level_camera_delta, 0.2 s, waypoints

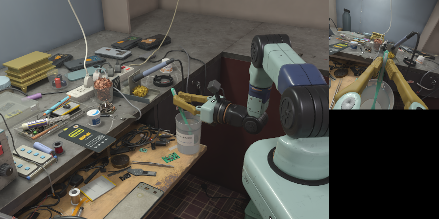R 31 453 855, -83 -1 56, 56 0 83, 8. Camera 616, -1 49 87, 100 3 0

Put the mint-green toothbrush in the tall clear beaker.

R504517498499500499498
